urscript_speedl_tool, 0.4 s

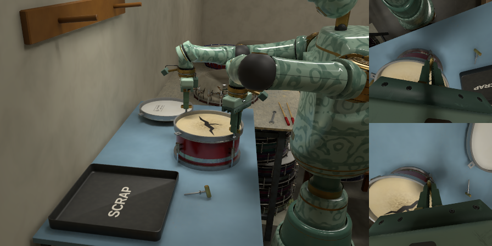R 16 489 1344, 1 100 1, -4 -1 100, 7. L 182 488 1118, 1 100 1, -64 1 -77, 7. Base. Camera 649, 1 39 92, 100 -2 0

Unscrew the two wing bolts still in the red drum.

speedl(in_tool([0.001, 0.001, -0.001, 0.00, 0.00, -2.17]), a=5) # right
rq_move(255) # right
speedl(in_tool([0.000, -0.001, 0.000, 0.00, 0.00, -2.21]), a=5) # left
rq_move(255) # left
set_base([0.000, 0.000, 0.000])
